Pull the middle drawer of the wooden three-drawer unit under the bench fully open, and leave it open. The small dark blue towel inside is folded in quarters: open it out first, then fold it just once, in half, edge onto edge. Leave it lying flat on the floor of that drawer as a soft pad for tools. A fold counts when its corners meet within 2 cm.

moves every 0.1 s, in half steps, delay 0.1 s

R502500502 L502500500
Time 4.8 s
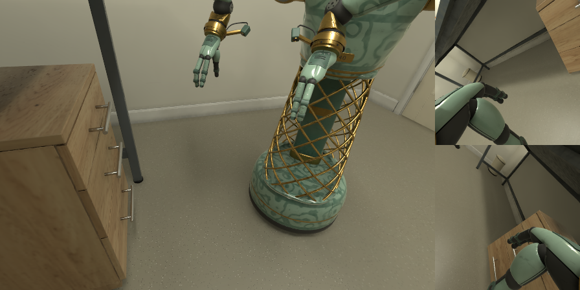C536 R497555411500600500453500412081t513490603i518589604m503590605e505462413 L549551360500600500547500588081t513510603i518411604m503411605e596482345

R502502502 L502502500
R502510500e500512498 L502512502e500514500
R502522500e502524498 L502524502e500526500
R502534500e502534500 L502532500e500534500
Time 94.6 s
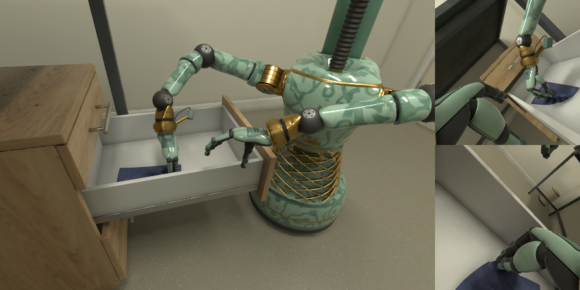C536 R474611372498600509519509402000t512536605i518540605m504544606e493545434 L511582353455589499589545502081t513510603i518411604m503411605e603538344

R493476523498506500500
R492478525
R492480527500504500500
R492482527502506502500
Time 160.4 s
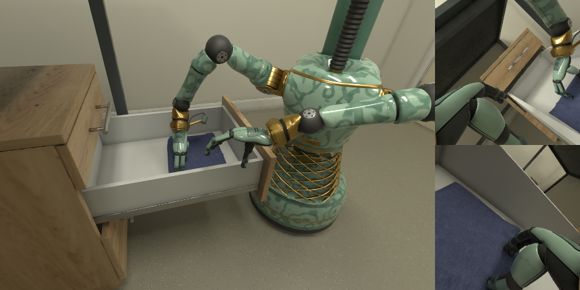C536 R478622390501600498495498400047t514509605i518569605m503568605e504534409 L511582353455589499589545502081t513510603i518411604m503411605e603538345

R473502482498496500500t498503499
R477502483498496500500
R482502486t498502500
R484502490498498500500
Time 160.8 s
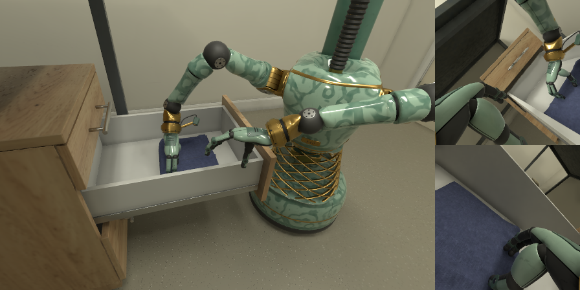C536 R471622385500600498498498400045t513511604i518569605m503568605e503537407 L511582353455589499589545502081t513510603i518411604m503411605e603538345

hold
Rt498501500
R500502500
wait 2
R500476500t499505500i500496500m500496500
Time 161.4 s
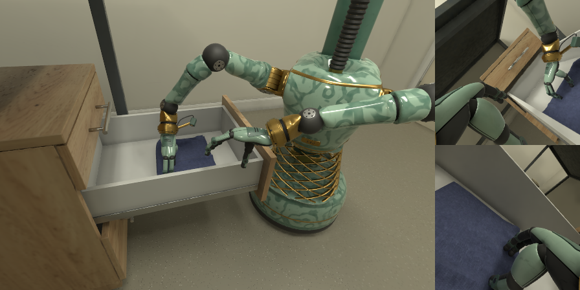C536 R470622384500600498499498400045t512511604i518569605m503568605e502539407 L511582353455589499589545502081t513510603i518411604m503411605e603538345

R500454502500500502500t500512500i500488500m500488500
R499450510502506502500t501512500i500488500m500488500
R497456521507512503500t501501500i500499500m500499500
R493472533511520505500t501506499i500497499m500499499
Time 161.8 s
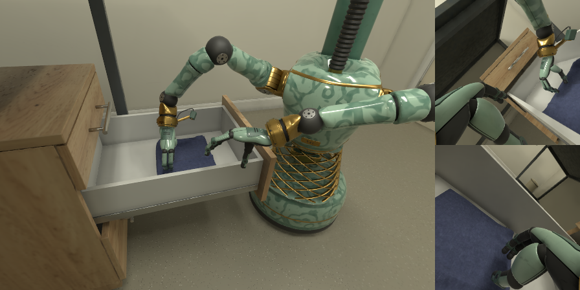C536 R469615385500600499497499400027t512520604i518559605m503559605e505533408 L511582353455589499589545502081t513510603i518411604m503411605e603538345

R490490544513526506500t500503500i500496500m500496500
R489498548513528506500t500503500i500496500m500495500e511492492
R489500550515530506500t500499500i500501500m500501500
R489500548515530506500t500505499i500498499m500499499
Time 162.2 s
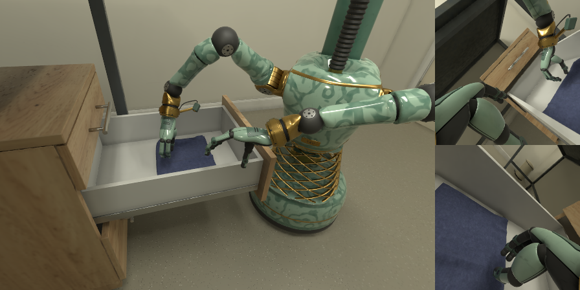C536 R467611394496600508479507402020t513523604i518556605m503556605e509528408 L511582353455589499589545502081t513510603i518411604m503411605e603538345

R487500548515530506500t500501500i500499500m500499500
R487500548515530506500t500502500i500498500m500498500
R489500548515530508500t501505499i500496500m500497500
R489500548515530508500t501510497i500493498m500496499
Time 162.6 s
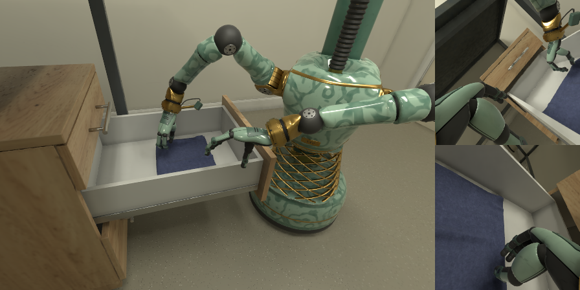C536 R463611406495598520456516412018t513525604i518555605m503555605e511527407 L511582353455589499589545502081t513510603i518411604m503411605e603538345

R487498550515530506500t500499500i500501500m501500500
R488500546513528506500t499495502i500503501m500501501
R490500542513526506500t499493502m500502501
R489500538513524504500e498516484
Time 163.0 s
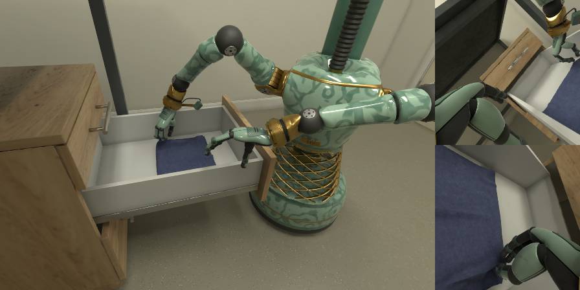C536 R460611417496595532437522426013t513528603i518553605m504554605e511527406 L511582353455589499589545502081t513510603i518411604m503411605e603538345

R491500534511520505500e498516484
R494500527509516505500
R497498521507512503500
R497498510
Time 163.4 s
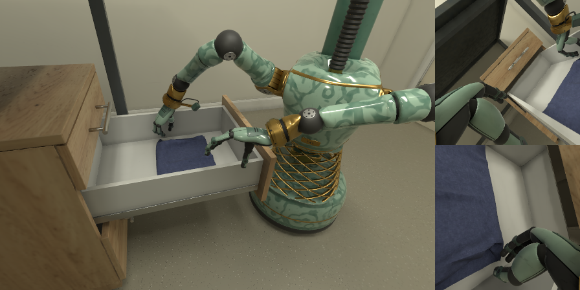C536 R458611425499592540425526439018t512524604i518555605m504555605e511530403 L511582353455589499589545502081t513510603i518411604m503411605e603538345

R501500504
R502500502500500500500
hold
hold
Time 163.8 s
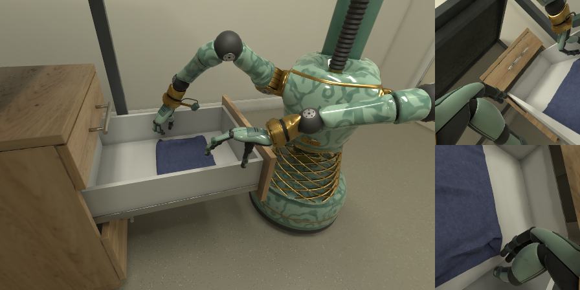C536 R458611426500591541423526441018t512524604i518555605m504555605e511530403 L511582353455589499589545502081t513510603i518411604m503411605e603538345

R506512499
R510524501
R510526503
R508526501
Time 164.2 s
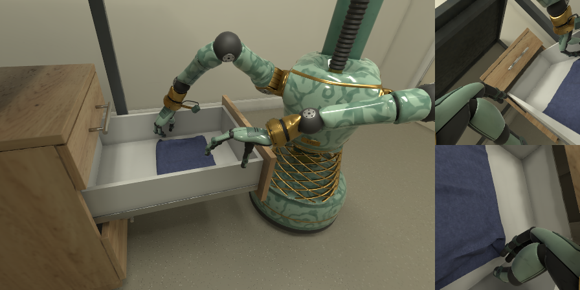C536 R459613426500591541423526441018t512524604i518555605m504555605e510531403 L511582353455589499589545502081t513510603i518411604m503411605e603538345

R508522501
R508518501
R504516501500502500500
R500512500
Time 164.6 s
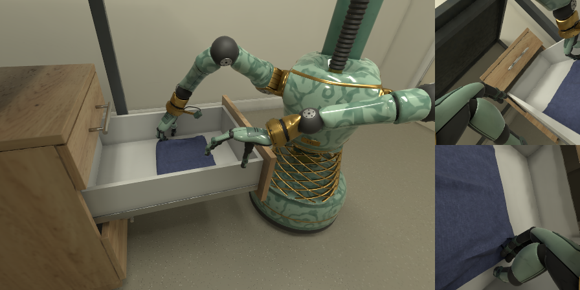C536 R460619426500591541423526441018t512524604i518555605m504555605e508534403 L511582353455589499589545502081t513510603i518411604m503411605e603538345

R494506501
R486500500
R480498501
R480500501
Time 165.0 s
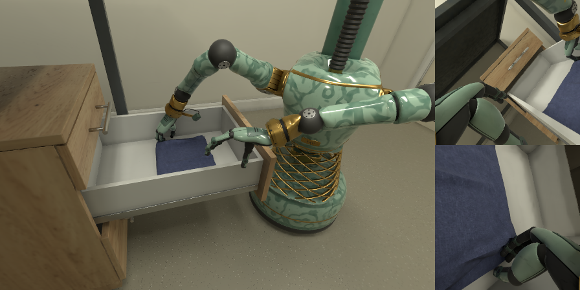C536 R459621426500591541423526442018t512524604i518555605m504555605e507535403 L511582353455589499589545502081t513510603i518411604m503411605e603538345

R480500501
R480498501
R482498501
R486500500
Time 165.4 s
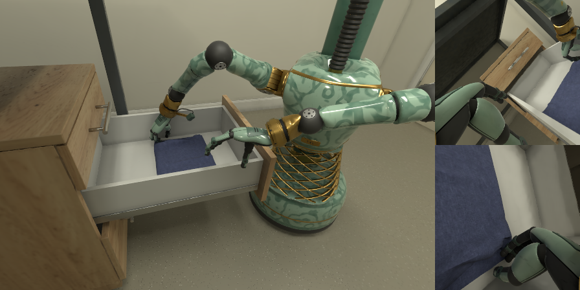C536 R454621426500591541423526442018t512524604i518554605m504555605e505537405 L511582353455589499589545502081t513510603i518411604m503411605e603538345

R492500501
R498498500
hold
hold
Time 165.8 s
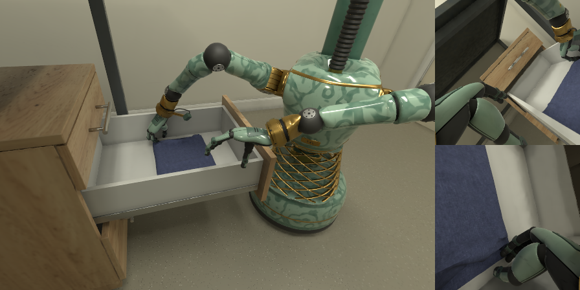C536 R451621426500591541423526442018t512524604i518554605m504555605e504538406 L511582353455589499589545502081t513510603i518411604m503411605e603538345

R504486501t500496500i500504500m500504500
R508472501498502502500t500495500i500505500
R512472500495510507500m500504500
R514480500492516511500
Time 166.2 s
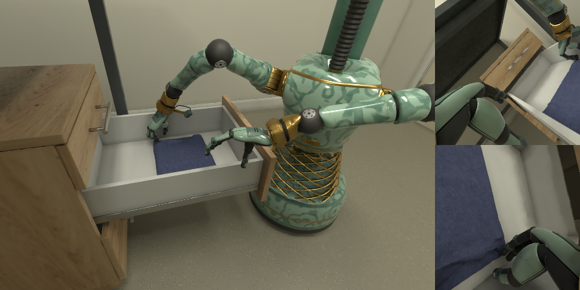C536 R452617426500592540422525443025t512521604i518558605m503558605e505536406 L511582353455589499589545502081t513510603i518411604m503411605e603538344

R514488498488522514500
R514492496486524516500
R516494498488524516500
R514496498488522516500
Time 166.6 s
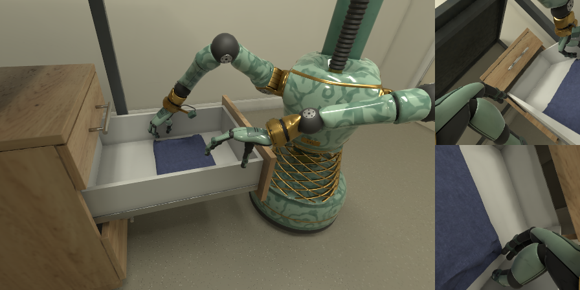C536 R455614425495595532411510455028t512519604i518559605m503559605e509532404 L511582353455589499589545502081t513510603i518411604m503411605e603538345

R510496499490518514500
R508496499491516509500
R506496499
R504498501498502502500
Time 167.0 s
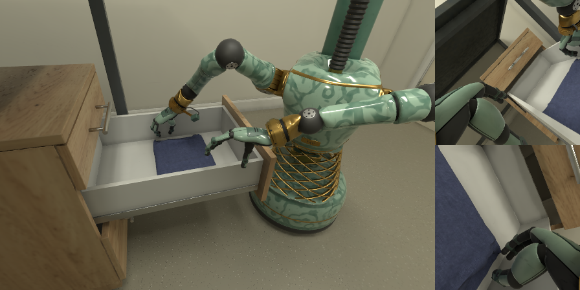C536 R457614425491596526405500467028t512519604i518559605m503559605e512534399 L511582353455589499589545502081t513510603i518411604m503411605e603538345

hold
hold
R504508497502504498500
R506516497502508498500
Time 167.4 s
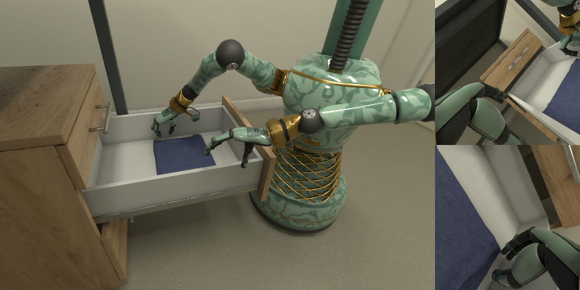C536 R457614425490596526405499468028t512519604i518559605m503559605e512534398 L511582353455589499589545502081t513510603i518411604m503411605e603538345

R505516495500510500500
R503512490500510500500
R504506487500508500500
R506502485
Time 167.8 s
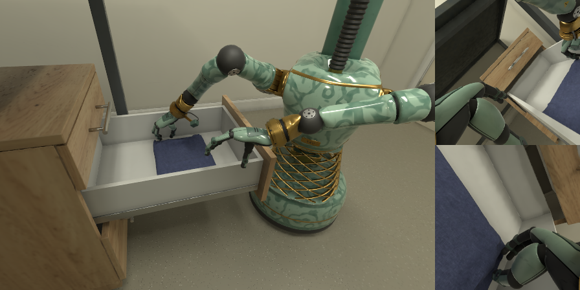C536 R458617423494596527403500475028t512519604i518559605m503559605e512537395 L511582353455589499589545502081t513510603i518411604m503411605e603538345

R508502483
R507504481
R508508483
R506510485
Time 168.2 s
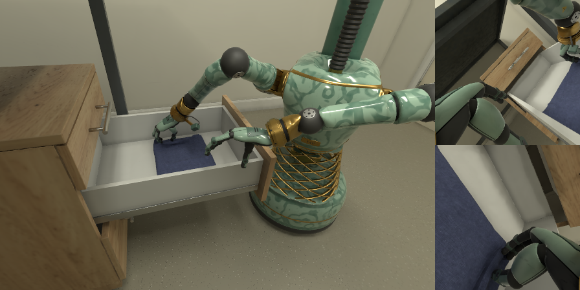C536 R459618419494596527403500476028t512519604i518559605m503559605e515537393 L511582353455589499589545502081t513510603i518411604m503411605e603538345

R505512489
R503512493
R502508498
R501504504
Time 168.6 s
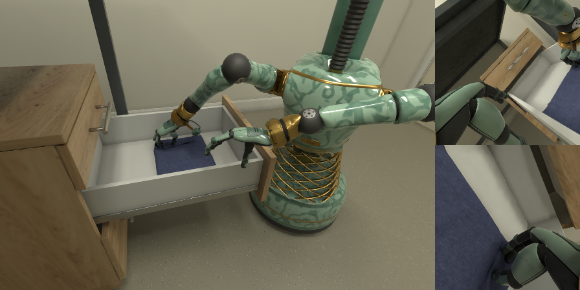C536 R460621417494596527403500476028t512519604i518559605m503559605e516540391 L511582353455589499589545502081t513510603i518411604m503411605e603538345

R498500512
R497500519
R495500521
R495500525
